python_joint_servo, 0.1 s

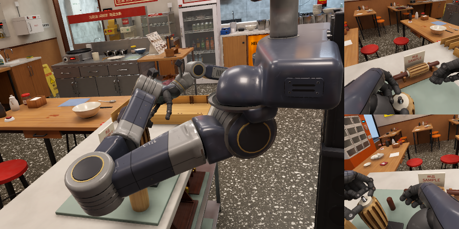R joints 66 72 -78 113 86 -50 52, 471 -94 216, -8 74 -67, 99 11 0, 76, tips 15 1 124, 21 92 126, 4 92 125, -13 93 122, -27 93 108. L joints 36 81 -75 115 53 -74 93, 479 3 214, 5 -53 -84, -100 -10 0, 16, tips 18 -25 107, 17 -67 108, 6 -44 68, -10 -41 60, -21 -40 55. Torso joints 523. Base. Camera -44 722 581, 45 -82 -36, -89 -44 -12
right.servo_j([1.146, 1.260, -1.355, 1.966, 1.508, -0.881, 0.901])
right.gripper.move(0.076)
right.move_thumb(0.015, 0.001, 0.124)
right.move_index(0.021, 0.092, 0.126)
right.move_middle(0.004, 0.092, 0.125)
right.move_ring(-0.013, 0.093, 0.122)
right.move_little(-0.027, 0.093, 0.108)
left.servo_j([0.624, 1.412, -1.305, 2.000, 0.932, -1.295, 1.629])
left.gripper.move(0.016)
left.move_thumb(0.018, -0.025, 0.107)
left.move_index(0.017, -0.067, 0.108)
left.move_middle(0.006, -0.044, 0.068)
left.move_ring(-0.010, -0.041, 0.060)
left.move_little(-0.021, -0.040, 0.055)
torso.move(0.523)
base.move(0.000, 0.000, 0.000)

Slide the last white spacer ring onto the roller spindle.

right.servo_j([1.146, 1.260, -1.355, 1.965, 1.509, -0.881, 0.901])
right.move_little(-0.028, 0.094, 0.108)
left.servo_j([0.624, 1.411, -1.306, 1.999, 0.931, -1.294, 1.629])
left.move_thumb(0.018, -0.023, 0.107)
